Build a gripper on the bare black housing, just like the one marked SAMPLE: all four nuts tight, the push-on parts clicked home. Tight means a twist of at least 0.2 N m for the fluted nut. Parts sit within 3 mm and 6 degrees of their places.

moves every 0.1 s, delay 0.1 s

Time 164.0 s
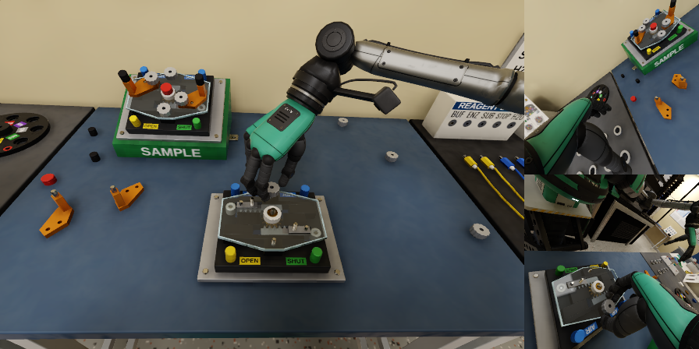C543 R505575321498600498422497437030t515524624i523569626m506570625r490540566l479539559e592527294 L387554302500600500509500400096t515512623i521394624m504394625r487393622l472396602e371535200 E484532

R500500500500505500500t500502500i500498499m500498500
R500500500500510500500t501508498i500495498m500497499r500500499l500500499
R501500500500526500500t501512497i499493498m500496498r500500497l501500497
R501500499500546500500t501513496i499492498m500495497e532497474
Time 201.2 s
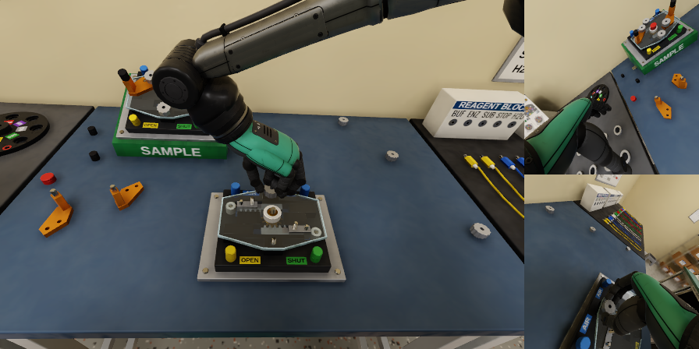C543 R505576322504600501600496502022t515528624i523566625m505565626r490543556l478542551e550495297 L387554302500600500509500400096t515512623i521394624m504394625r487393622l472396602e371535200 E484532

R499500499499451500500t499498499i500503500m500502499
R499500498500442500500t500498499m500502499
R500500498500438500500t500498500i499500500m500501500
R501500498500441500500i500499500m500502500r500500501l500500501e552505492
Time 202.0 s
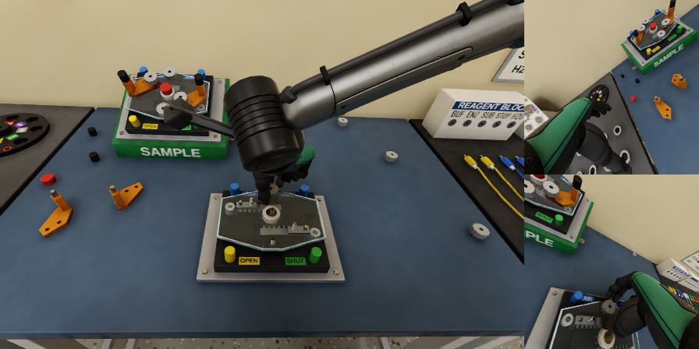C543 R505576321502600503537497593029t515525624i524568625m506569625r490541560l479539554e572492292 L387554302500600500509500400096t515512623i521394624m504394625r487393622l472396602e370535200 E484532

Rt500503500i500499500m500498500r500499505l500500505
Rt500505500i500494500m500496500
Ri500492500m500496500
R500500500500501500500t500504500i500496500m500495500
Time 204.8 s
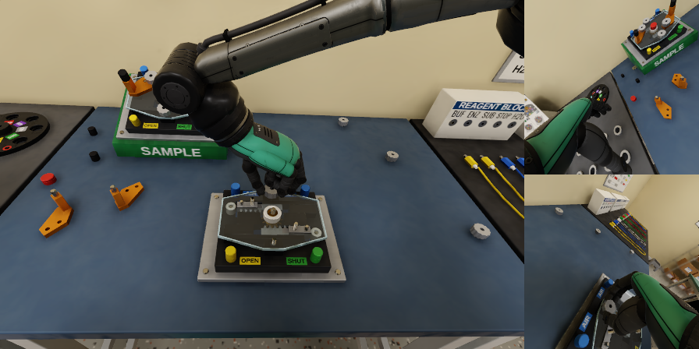C543 R505576322504600501600496506018t513531624i524562625m507565625r490543556l478542551e553498299 L387554302500600500509500400096t515512623i521394624m504394625r487393622l472396602e371535200 E484532

R501500500500497500500t499500500i501500500m500501500
R501498500500495500500t500499500i500501500
R500496499500493500500t500499500i500502500m501502500
R499496499500489500500t501499500i500502500m500502500
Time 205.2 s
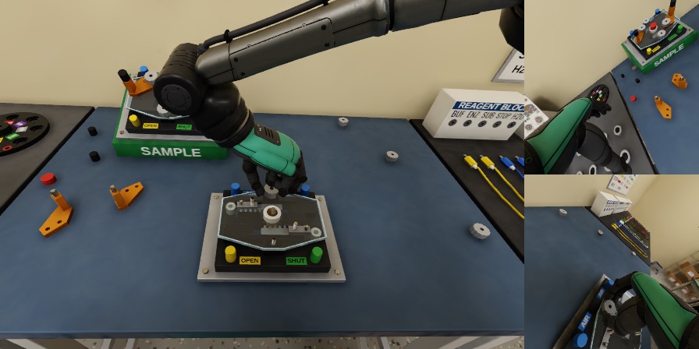C543 R505576322504600501599496511022t513528624i525564625m507566625r490543556l478542551e553497298 L387554302500600500509500400096t515512623i521394624m504394625r487393622l472396602e371535200 E484532

R499498500500484500500t500497500i500504500m500504500e505493496
R500501500500472500500t501496500i499504500m500504500r500498504l501498502
R500503499500459500500t501497500m500502500r500499504l500499503
R500502499500448501500t502498500r500498507l501498505e532492491
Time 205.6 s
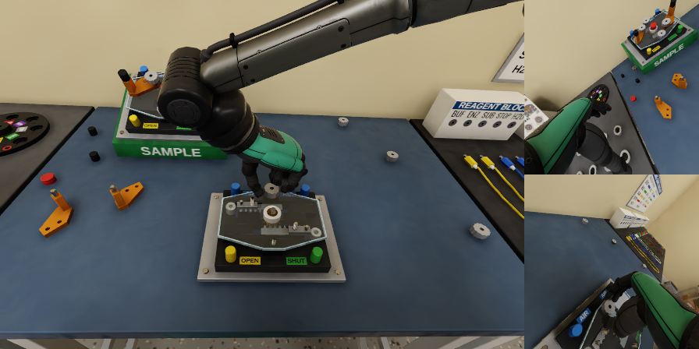C543 R505576322504600501591496541029t513525624i524568625m507570625r490542558l479541552e555495297 L387554302501600500509500400096t515512623i521394624m504394625r487393622l472396602e371535200 E484532

R501501499500442501500t501500500m499499500l500499504
R501499498501456500500t501500500r499500504
R500499498501479500500r500500502l500500502
Rr500500502
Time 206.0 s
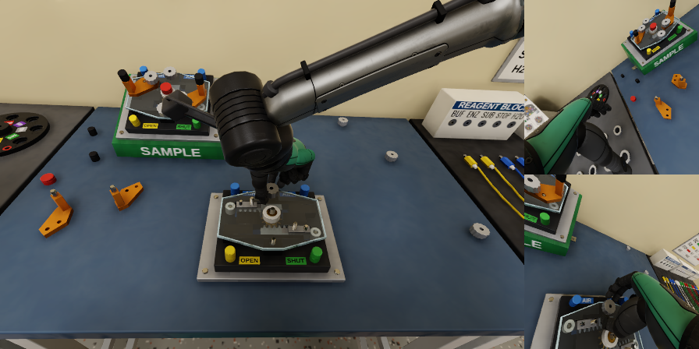C543 R505576321502600503546497589030t515524624i524569625m506570625r490541564l478540557e569494293 L387554302500600500509500400096t515512623i521394624m504394625r487393622l472396602e370535200 E484532

R499500500500499500500l500500502
R500500500500500500500r500500501
Rr500500501
hold
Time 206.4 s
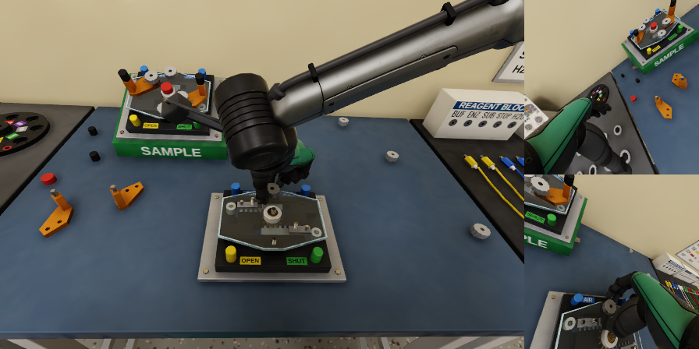C543 R505576321502600503545497589030t515524624i524569625m506569625r490541565l478540559e571494293 L387554302500600500509500400096t515512623i521394624m504394625r487393622l472396602e371535200 E484532

hold
R501500500
hold
hold
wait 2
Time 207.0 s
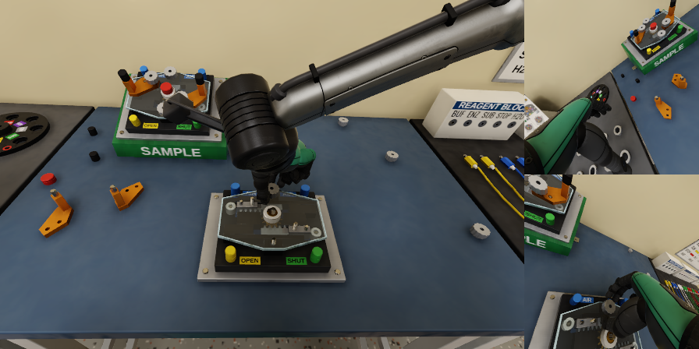C543 R505576321502600503545497589030t515524624i524569625m506569625r490541566l478540559e571494293 L387554302500600500509500400096t515512623i521394624m504394625r487393622l472396602e371535200 E484532

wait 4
Rt500503500i500497500m500497500
Rt500504500i500496500m500495500
R501499500500501500500t500504500i500496500
R501499500500502500500t500504500i500495500m500495500
R500499500500503500500t500499500i500495500m501500500
R500500500500505500500t501508498i499497499m500497499e494497500
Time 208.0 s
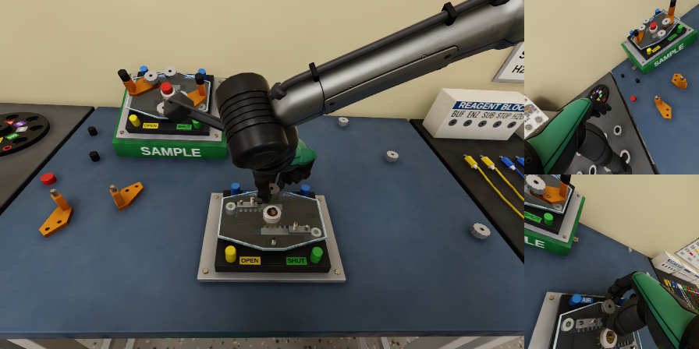C543 R505576321502600503546497589022t515527624i524565625m506565625r490541566l478540559e571494293 L387554302500600500509500400096t515512623i521394624m504394625r487393622l472396602e371535200 E484532

R500500500500513500500t503526491i498489496m499489495r500500497l501500498e486497502
R499500499500522500500t504532487i497486494m499485493
R499500500500527500500r500500497l501501497
R500499501500528500500t504530488i497484495m500485494r500500497
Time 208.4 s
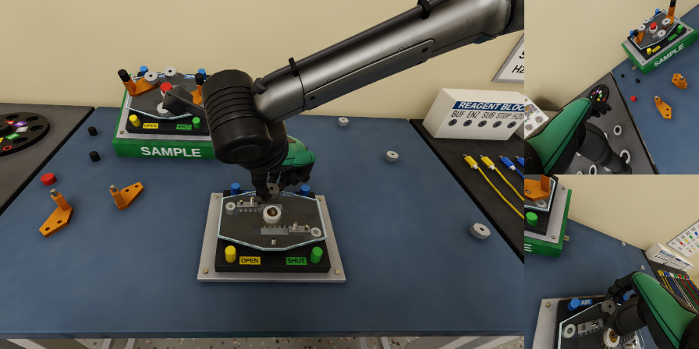C543 R505576321502600503561497579018t514530624i524563625m506564625r490541564l479540557e566493294 L387554302500600500509500400096t515512623i521394624m504394625r487393622l472396602e371535200 E484532

R501499500500528500500t506532486i498484494m500483492r500500497l500500498e481503505
R501499500500528500500t509536483i497482493m499480491r500500497l500500498
R501499499500529500500t512538481m498479490r500500497l500500498
R501499499500527500500t514537483i496484494l500501498
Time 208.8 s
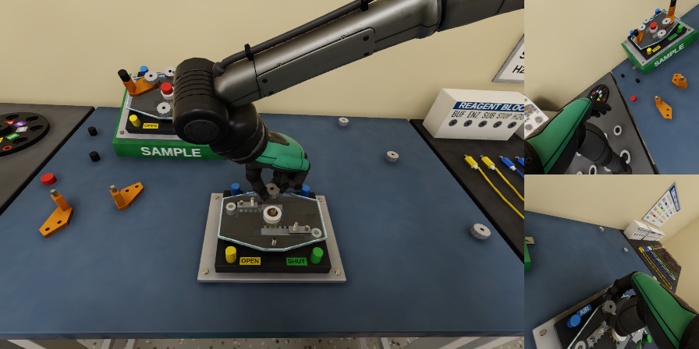C543 R505576322503600502587496550016t508531623i525561624m507564625r490540560l479540555e558495296 L387554302500600500509500400096t515512623i521394624m504394625r487393622l472396602e371535200 E484532

R502499499499518500500t516534485i497485494m501481491r500501497l500501498
Rt517532486m503485493l500501498
Rt517529488i496486495m502486494l500501498
Rt515526490i496487495m500489495r499501499
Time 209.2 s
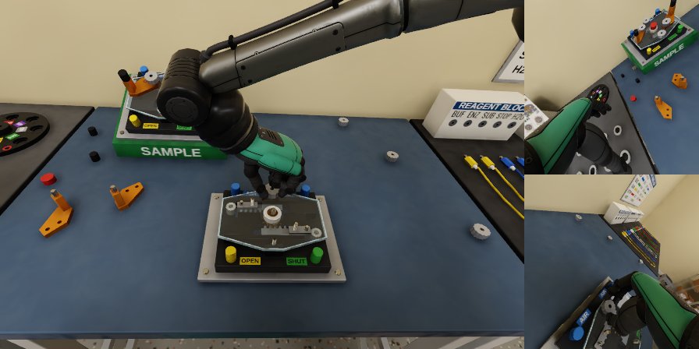C543 R505576321504600501596496526015t508532623i525562625m506562625r490541557l478541552e555497298 L387554302500600500509500400096t515512623i521394624m504394625r487393622l472396602e371535200 E484532

Rt514524491i496487496m500491496
Rt514522492i497488496m501493496r499501499
Rt514521493m500493497r500501499
Rt514521493
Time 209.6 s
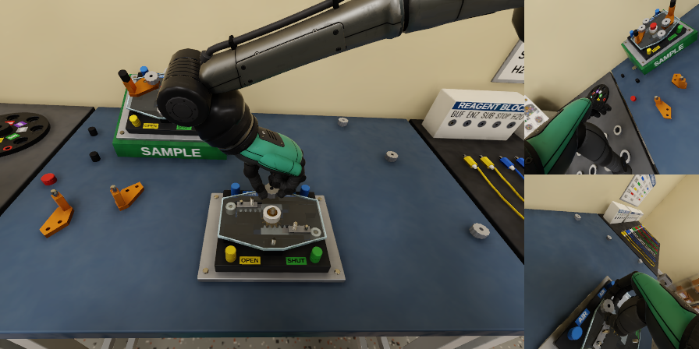C543 R505576321504600501597496526016t511531623i524564625m506561624r490542556l478542551e555497298 L387554302500600500509500400096t515512623i521394624m504394625r487393622l472396602e371535200 E484532

Rt514522492
Rt511517495i498490497m500494498
R499500502501498500500t504506499i499497499m500498499
R499500502501496500500t499500500i500501500m500501500e500496498
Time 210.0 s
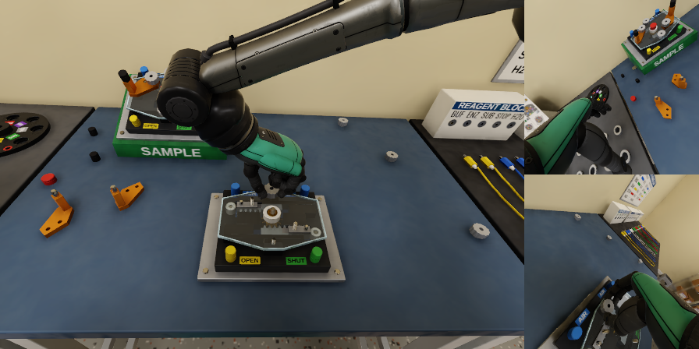C543 R505576321504600501596496526017t511530624i524564625m506561625r490543556l478542551e555497298 L387554302500600500509500400096t515512623i521394624m504394625r487393622l472396602e371535200 E484532

R500500502500494500500t500499500i500501500m500501500e501495497
R500500502500492500500t500498500i500502500m500502500
R500500501500485500500t501498500i500502500m500502500
R499499500500475501500t502495500i500505500m500505500r500499502l500499501
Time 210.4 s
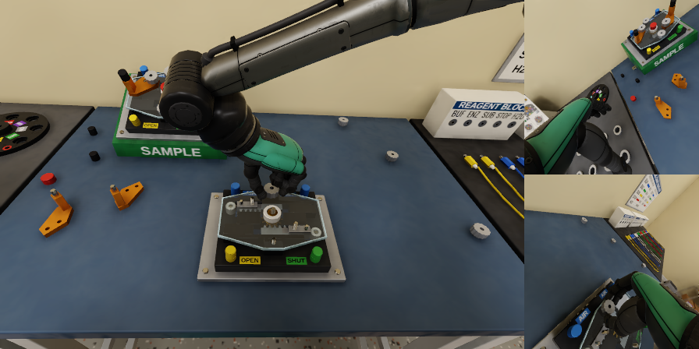C543 R505576321504600501593496535022t510528624i524566626m505564625r490543556l478542551e555495297 L387554302500600500509500400096t515512623i521394624m504394625r487393622l472396602e371535200 E484532

R500499500500459501500t503496500i500503500m501506500
R501499499500450500500t504497500r500498506l501498505e535494490
R501499498501463500500t503500500m501502500r500499504l500499503
R500499498501484500500l501499506
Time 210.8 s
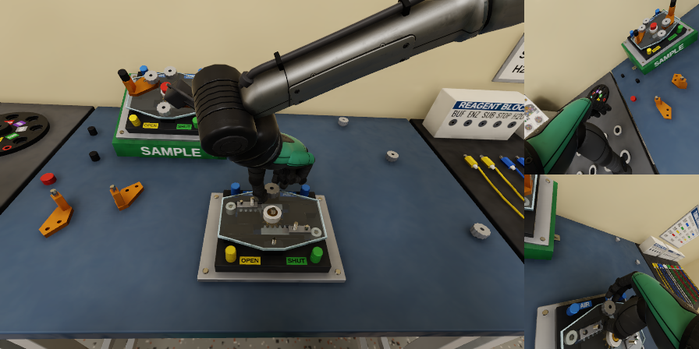C543 R505576321502600502560497580031t514523624i524569626m506570625r490541560l478540554e565494295 L387554302501600500509500400096t515512623i521394624m504394625r487393622l472396602e371535200 E484532

R499500500500497500500m500499500r500500502
Rl501499504
R500500500r500500502
Rr500500502
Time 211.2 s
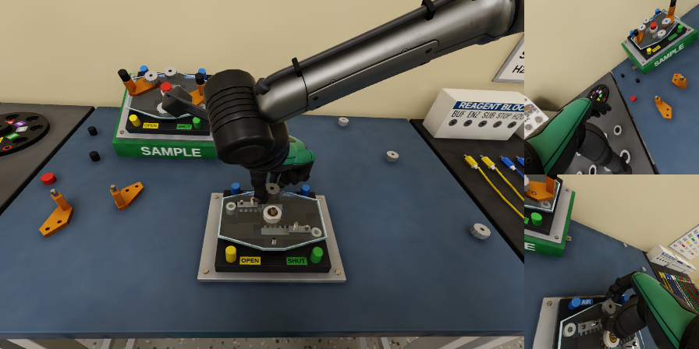C543 R505576321502600503555497584030t515524624i524569626m506569625r490540563l479539559e568493294 L387554302501600500509500400096t515512623i521394624m504394625r487393622l472396602e371535200 E484532

Rr500500502
Rr500500502
hold
Rr500500501
Rt500504501i500494500m500496501
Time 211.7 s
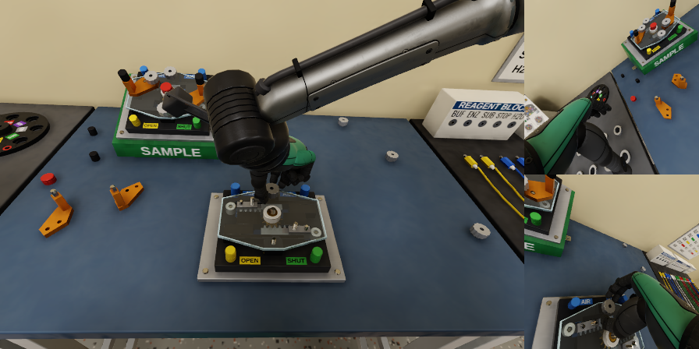C543 R505576321502600503555497584030t515524624i524569626m506569625r490540565l479539560e568493294 L387554302500600500509500400096t515512623i521394624m504394625r487393622l472396602e371535200 E484532

Rt500509501
Rt500504500i500494500m500495500
R500500500500501500500t500503500i500499500m500494500
R500500500500502500500t502517494i499491497m499492496r500500499l500500499
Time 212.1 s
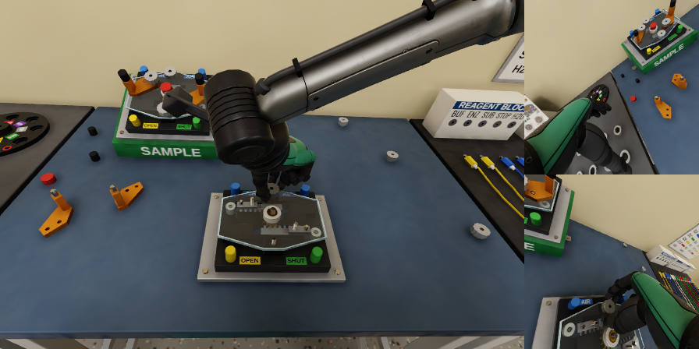C543 R505576321502600503555497584022t514528625i524565626m506566626r490540566l479539560e568493294 L387554302500600500509500400096t515512623i521394624m504394625r487393622l472396602e371535200 E484532

R500500500500503500500t504532487i497483494m499485493r500500497l500500497
R500500500500509500500t505536484i497482493m499484492l501500497
R500499500500519500500t504527489i498486495m500488494r500500497
R500499500500526500500r500500497l501501497
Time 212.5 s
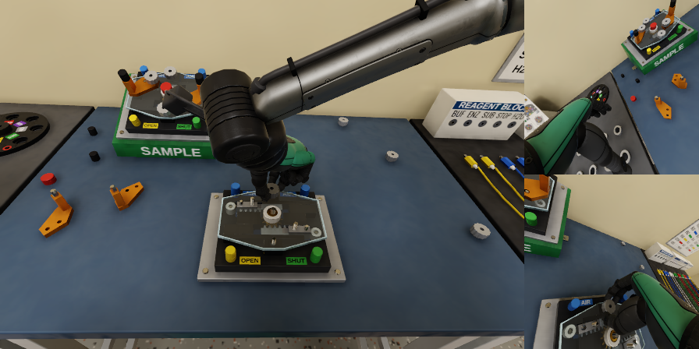C543 R505576321502600503560497580018t514530624i524563625m506564625r490540563l479539557e567493294 L387554302500600500509500400096t515512623i521394624m504394625r487393622l472396602e371535200 E484532

R500499500500528500500e479501504
R501499501500528500500t505525491r500500497l500500498
R502499500500528500500t507526490m499486494r500500497l500500498
R502499500500529500500t510530488i496486495m499484493l500500498
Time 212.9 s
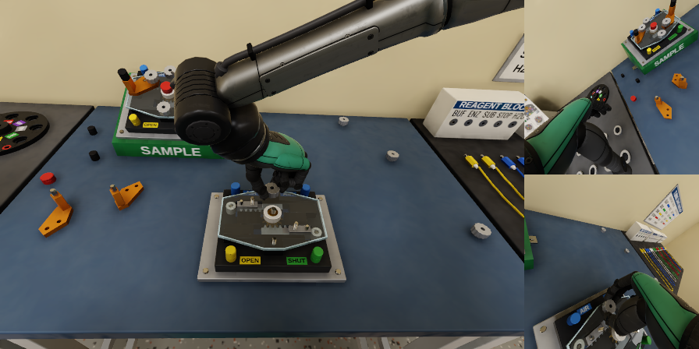C543 R505576321503600502585497552017t511531623i525562625m507565625r490540560l479540554e559494296 L387554302500600500509500400096t515512623i521394624m504394625r487393622l472396602e371535200 E484532

R502499500500529500500t512532486i496486494r500501498l500501498
R501499500500523500500m499483493
R501499499t516531487i497486495l500501499
R501499500500504500500t516530488i497485495m499486494r499501499l500501499
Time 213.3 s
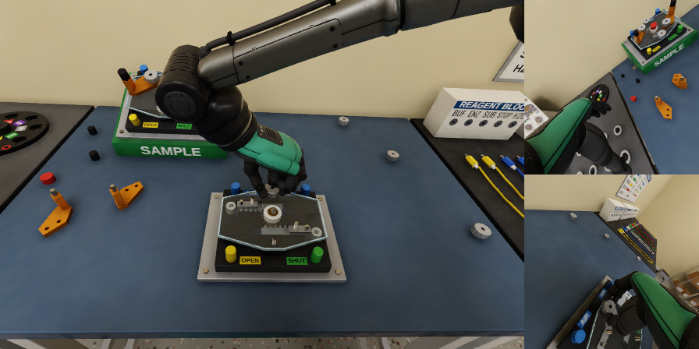C543 R505576321504600501598496517015t507532623i524562625m507563625r491541557l479540552e554497298 L387554302500600500509500400096t515512623i521394624m504394625r487393622l472396602e371535200 E484532

hold
Rt516528488m499489495r499501499
Rt516526490i496486495m499491496r500502499
Rt514522493i497489496m499493497r500501499
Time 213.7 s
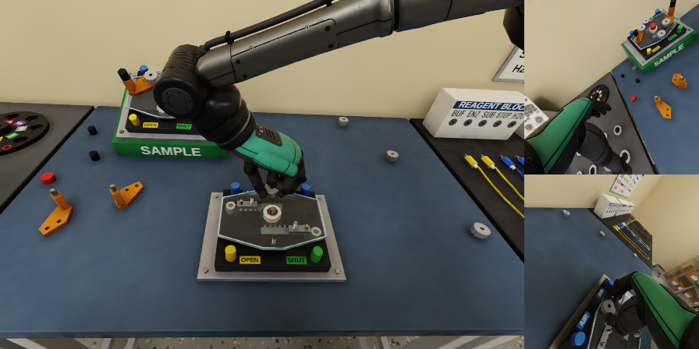C543 R505576321504600501599496514015t509531623i525562625m506562624r490542556l478541551e554497299 L387553302500600500509500400096t515512623i521394624m504394625r487393622l472396602e371535200 E484532

R500499502500499500500t506509498i499495499m500497499
Rt499500500i501500500m501500500r500499501
R500499502500499501500t500499500i500501500m501501500
Rt500499500i500502500m500502500
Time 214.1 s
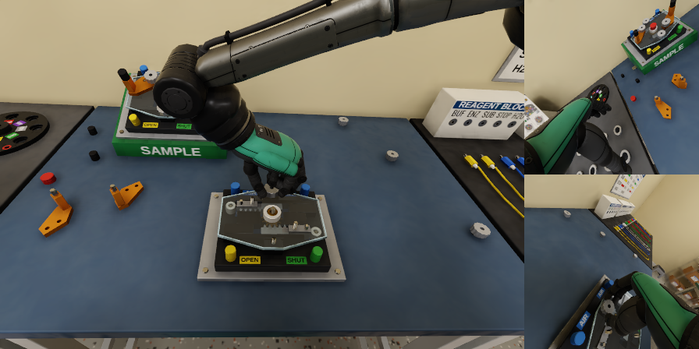C543 R505576321504600501599496515018t508530624i525564626m506563625r490542556l478541551e554497298 L387553302500600500509500400096t515512623i521394624m504394625r487393622l472396602e371535200 E484532

Rt501498500i500502500m500502500
Rt502496500i500504500m500504500l500500501
Rt505493500i499505500m500507500r500499502l501498502
Rt506495500r500499506l501498505
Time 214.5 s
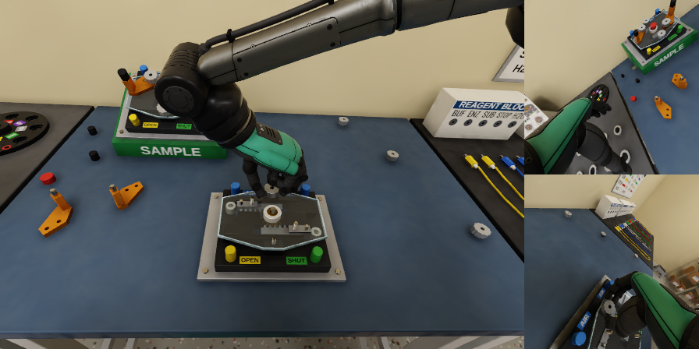C543 R505576321503600501599497515025t509526624i525567625m506567625r490542557l478541552e554497298 L387554302500600500509500400096t515512623i521394624m504394625r487393622l472396602e371535200 E484532

Rt505498501m500502501l500499504
Rl500500503
Rm500499500r500500502l500500502
Rr500500502
Rr500500502l500500502
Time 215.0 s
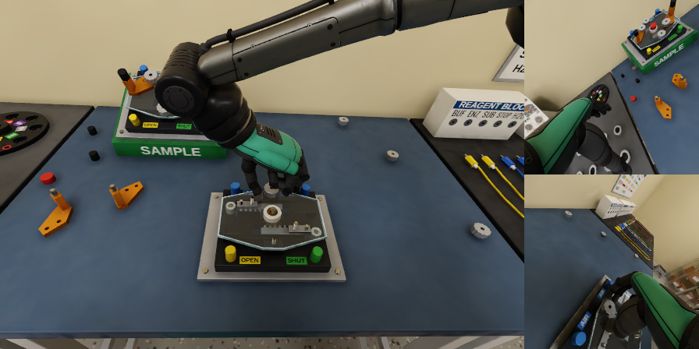C543 R505576321503600501599497515032t514523625i524570625m506570625r490541563l478539557e554497298 L387553302500600500509500400096t515512623i521394624m504394625r487393622l472396602e371535200 E484532

Rr500500502
Rl500500502
hold
Rl501500501
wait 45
R501492500500499500500t501499500i500502500m500502500e499494497
R504483502500497500500t501496500i500505500m500505500e503486492
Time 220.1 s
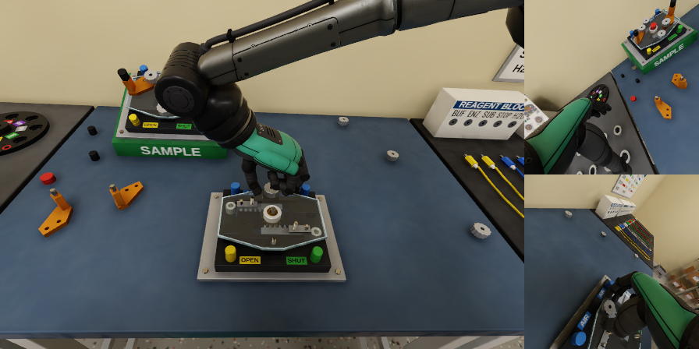C543 R505576321503600501599497515032t514523625i524570625m506570625r490541566l479539560e554497298 L387553302500600500509500400096t515512623i521394624m504394625r487393622l472396602e371535200 E484532

R516478509500485500500e520481487
R532480517500472500500
R544484525500462500500
R550491528500457500500
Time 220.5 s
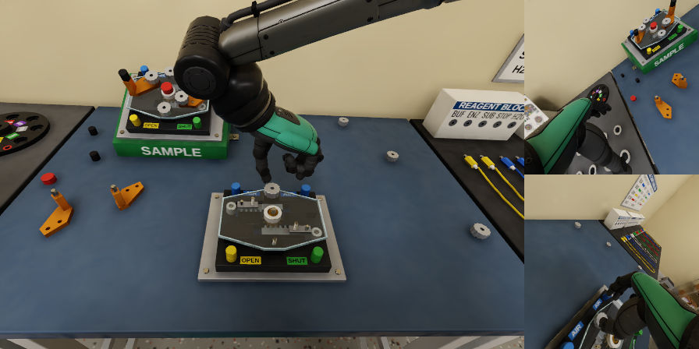C543 R512569325503600501594497535040t515519625i524575626m506575625r490541566l479539560e563492294 L387554302501600500509500400096t515512623i521394624m504394625r487393622l472396602e371535200 E484532

R551497529500455500500e587535478
R551501528501454500500e590560472
R553504529501455500500e581568461
R553506530501455500500e567567451
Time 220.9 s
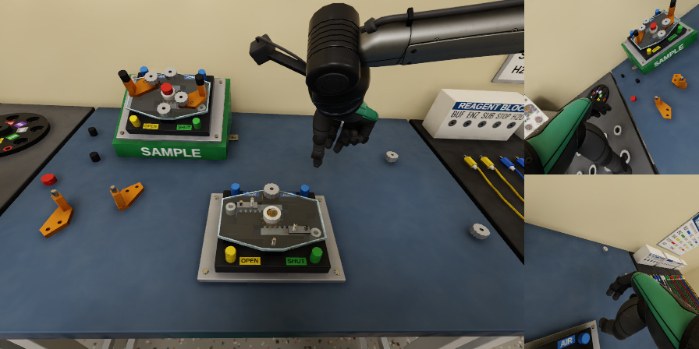C543 R531567337501600501556498583041t515519625i524575626m506575625r490541566l479539560e596504284 L387554302501600500509500400096t515512623i521394624m504394625r487393622l472396602e371535200 E484532

R552506529501455500500e549556449
R551509528501457500500
R547509526501459500500
R544511525501461500500
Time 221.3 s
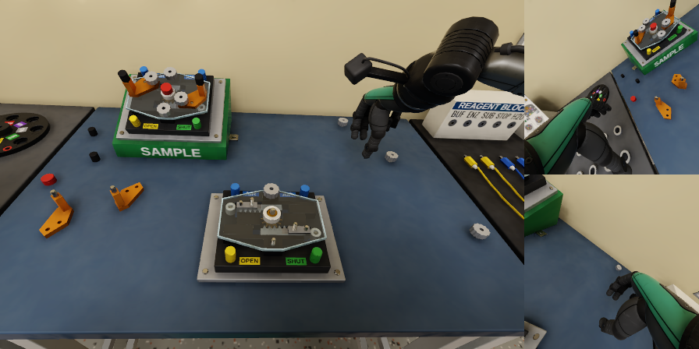C543 R552569348500600501496499600041t515519625i524575626m506575625r490541566l479539560e617526265 L387554302500600500509500400096t515512623i521394624m504394625r487393622l472396602e371535200 E484532

R543513525501462501500
R543516525501463501500
R539518523501467501500
R530520519502473501500
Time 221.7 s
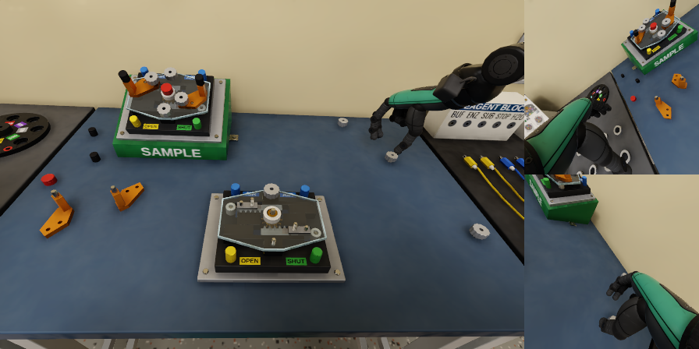C543 R569575358499600501445499584041t515519625i524575626m506575625r490541566l479539560e619530261 L387554302501600500509500400096t515512623i521394624m504394625r487393622l472396602e371535200 E484532

R520521513501481500500
R510518506501490500500
R503513501
hold
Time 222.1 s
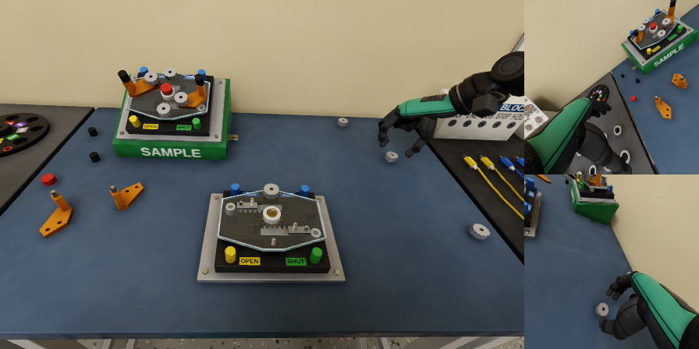C543 R578583364498600501424497565041t515519625i524575626m506575625r490541566l479539560e616528268 L387554302500600500509500400096t515512623i521394624m504394625r487393622l472396602e371535200 E484532

hold
hold
R500500500
hold
R500502500t500506500i500495500m500496500
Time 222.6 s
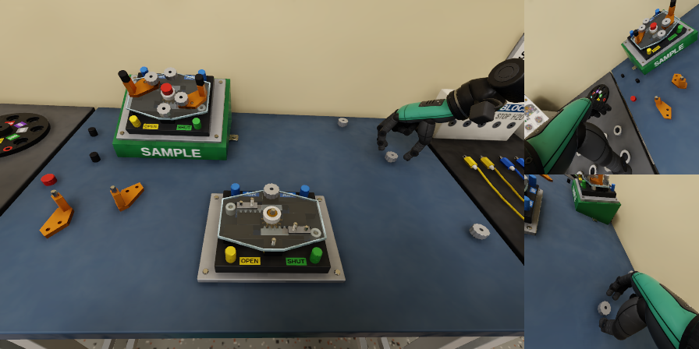C543 R578585364498600502424497565041t515519625i524575626m506575625r490541566l479539560e616529268 L387554302500600500509500400096t515512623i521394624m504394625r487393622l472396602e371535200 E484532

R500506500t500512500i500489500m500490500
R499510500t500509500i500488500m500488500
R500509500500500499500t500505500i500494500m500495500
R500506500t500500499m500498500
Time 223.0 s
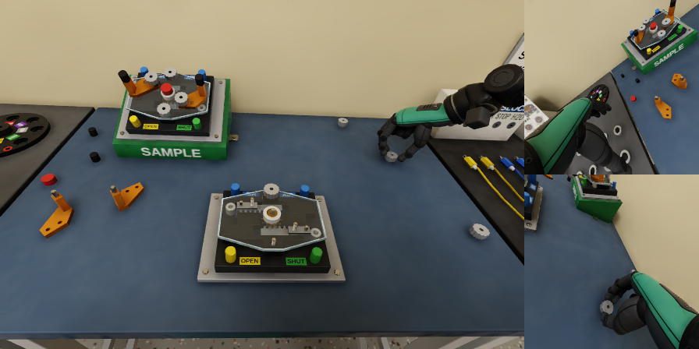C543 R578587364498600502424497565022t515528625i524565626m506565625r490541566l479539560e616529268 L387554302500600500509500400096t515512623i521394624m504394625r487393622l472396602e371535200 E484532

Rt501512496i499495498m500496498l500500499
Rt502524492i498489496m500490496r500500497l500500497
Rt503533486i497484494m499485493
R500500500t503531487r500500497l501500497
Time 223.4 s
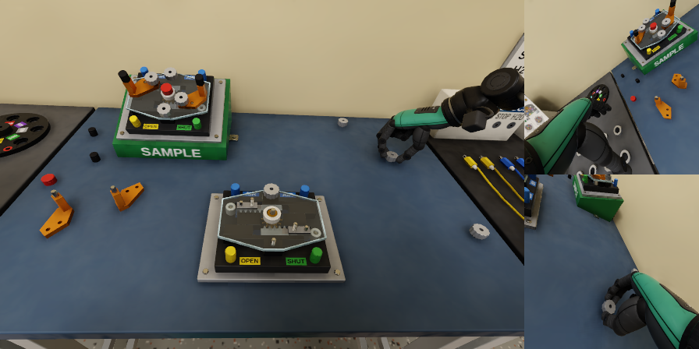C543 R578589364498600502424498565018t516531624i524563625m506565625r490541564l479539558e615529268 L387554302500600500509500400096t515512623i521394624m504394625r487393622l472396602e371535200 E484532

Rt502521492i498489496m500489495r500500497l501501498
Rt501519493i498490497l501501498
Rt501519494r500500497l500500498
Rt501518494i499491497m500490496l500500498
